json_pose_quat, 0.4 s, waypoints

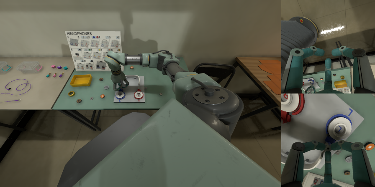R 495 -219 38, 0 0 -100, 64 77 0, 15, tips 0 -16 132, 14 8 132, -12 7 132. L 314 370 199, 0 0 -100, 42 91 0, 22, tips 0 19 133, 17 -10 132, -17 -9 133. Base. Head -41 55. Camera 79 -46 583, 42 -37 -82, -66 -75 0
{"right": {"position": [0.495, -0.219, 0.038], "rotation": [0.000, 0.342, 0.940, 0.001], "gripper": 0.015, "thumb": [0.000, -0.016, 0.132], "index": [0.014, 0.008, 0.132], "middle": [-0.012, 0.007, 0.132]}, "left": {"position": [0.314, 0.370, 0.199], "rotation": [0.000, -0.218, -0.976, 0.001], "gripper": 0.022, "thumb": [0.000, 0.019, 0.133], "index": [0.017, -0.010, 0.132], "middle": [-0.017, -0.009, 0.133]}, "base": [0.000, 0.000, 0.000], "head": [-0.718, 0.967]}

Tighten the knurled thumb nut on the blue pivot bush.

{"right": {"position": [0.496, -0.220, 0.039], "rotation": [-0.001, 0.329, 0.944, 0.000], "thumb": [0.000, -0.017, 0.132], "index": [0.015, 0.008, 0.132], "middle": [-0.014, 0.007, 0.132]}, "left": {"thumb": [0.000, 0.018, 0.133], "middle": [-0.016, -0.009, 0.133]}, "head": [-0.716, 0.967]}
